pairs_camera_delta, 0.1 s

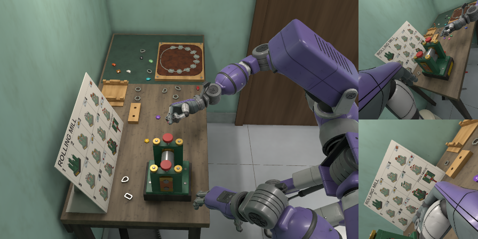R -30 11 1294, -37 69 -62, -90 -9 43, 0, tips 21 44 80, 17 48 124, 6 43 75, -10 40 66. L 109 247 884, 1 67 74, 75 49 -45, 96, tips 15 12 123, 21 -106 124, 4 -106 125, -13 -107 122. Base. Camera 1095, -1 -67 -74

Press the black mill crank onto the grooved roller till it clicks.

R: position x=-3 y=-28 z=+1 thumb thumb_x=+0 thumb_y=+0 thumb_z=+0 index index_x=+0 index_y=+0 index_z=+0 middle middle_x=+0 middle_y=+0 middle_z=+0 ring ring_x=+0 ring_y=+0 ring_z=+0 | L: position x=+0 y=+0 z=+0 | base forward=+0 left=+0 turn_left=+0.0
